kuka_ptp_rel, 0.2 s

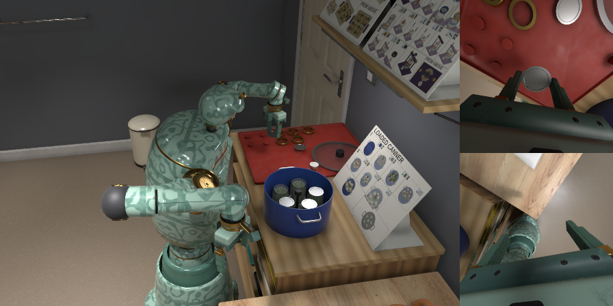R joints 66 136 -38 141 -87 101 -167, 229 -419 195, 0 0 -100, -48 -88 0, 110. L joints 124 97 -96 132 146 -131 122, 335 415 125, -1 1 -100, 62 -78 -1, 55. Torso joints 231. Base. Camera 319 -1267 1100, -9 83 -54, 99 10 -1

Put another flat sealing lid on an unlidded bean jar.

L: PTP_REL {A1 -1.21, A2 -9.67, A3 2.23, A4 1.89, A5 1.59, A6 3.39, A7 9.46}
L: GRIP(51.1)
